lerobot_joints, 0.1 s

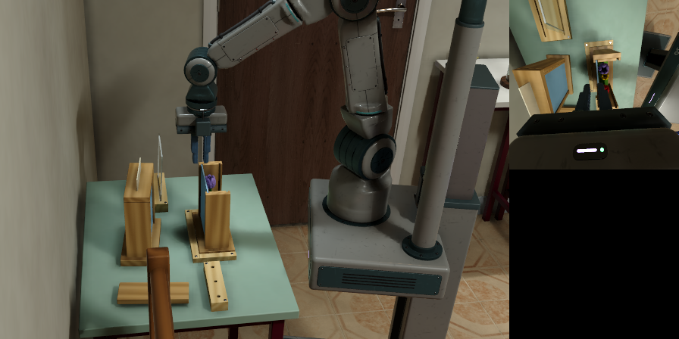R joints -37 7 -34 122 5 52 76, 438 34 213, 1 0 -100, -97 -24 -1, 14. Torso joints 496. Camera 264 1414 993, 3 -86 -50, -100 -6 5
{"j1.pos": -36.8, "j2.pos": 7.2, "j3.pos": -33.8, "j4.pos": 121.5, "j5.pos": 5.0, "j6.pos": 52.3, "j7.pos": 76.4, "grip.pos": 12, "t1.pos": 495.7}

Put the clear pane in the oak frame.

{"j1.pos": -31.5, "j2.pos": 12.4, "j3.pos": -36.1, "j4.pos": 116.0, "j5.pos": 8.9, "j6.pos": 54.0, "j7.pos": 67.1, "grip.pos": 18, "t1.pos": 495.1}
